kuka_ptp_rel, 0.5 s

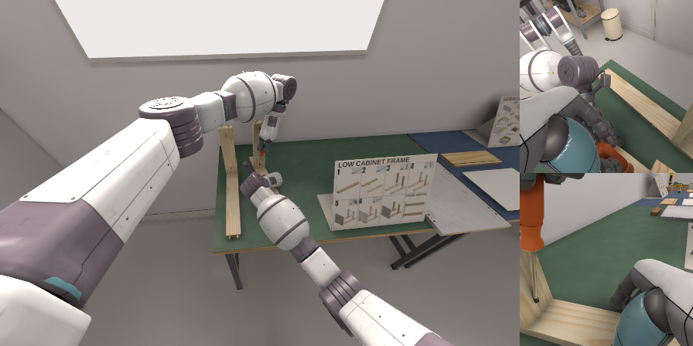R joints 34 5 -39 85 -26 -84 117, 752 -13 820, 50 21 -84, 38 -93 -1, 34, tips 22 20 153, 22 94 155, 9 55 79. L joints 92 4 -89 46 -91 106 38, 799 7 1024, 31 11 -95, 95 -14 29, 13, tips 26 -41 153, 34 -78 155, 8 -71 152. Torso joints 557. Base. Head 2 46. Camera 123 2 1538, 70 3 -72, 4 -100 0

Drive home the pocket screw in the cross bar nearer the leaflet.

R: PTP_REL {A1 -0.05, A2 0.03, A3 0.00, A4 0.03, A5 0.01, A6 0.01, A7 0.01}
R: GRIP(18.9)
L: PTP_REL {A1 4.80, A2 -1.69, A3 -15.34, A4 8.92, A5 -7.50, A6 0.85, A7 -29.61}
L: GRIP(0.0)
L: SET_thumb({thumb_x -4.7, thumb_y 1.5, thumb_z -0.2})
L: SET_index({index_x -0.7, index_y 3.2, index_z -2.1})
L: SET_middle({middle_x 0.1, middle_y -3.5, middle_z 1.7})
